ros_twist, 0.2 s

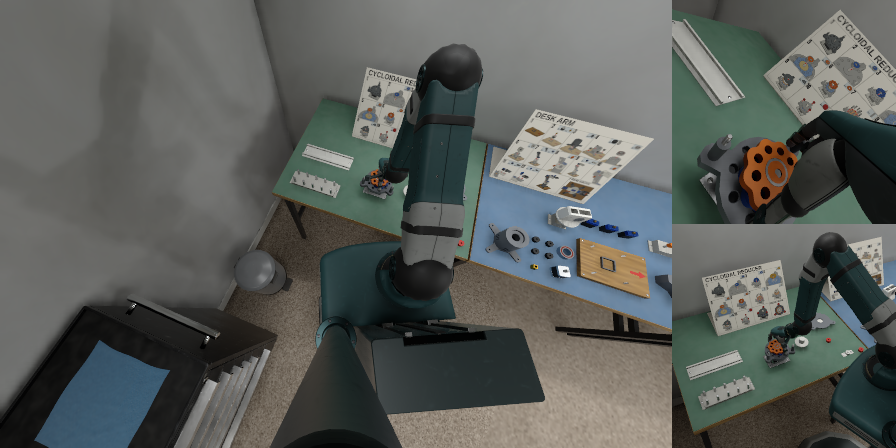R 519 -55 100, 0 1 -100, 99 -17 0, 68, tips 15 -10 124, 15 103 124, 7 44 74. Base. Camera -4 169 926, 36 -2 -93, -7 -100 0

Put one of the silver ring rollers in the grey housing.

twist: {linear: {x: 0.000, y: 0.000, z: 0.025}, angular: {x: 0.00, y: 0.00, z: 0.00}}
gripper: {position: 0.068}
thumb: {thumb_x: 0.000, thumb_y: 0.000, thumb_z: 0.000}
index: {index_x: 0.000, index_y: 0.000, index_z: 0.000}
middle: {middle_x: 0.000, middle_y: 0.000, middle_z: 0.000}
cmd_vel: {linear: {x: 0.000, y: 0.000}, angular: {z: 0.00}}
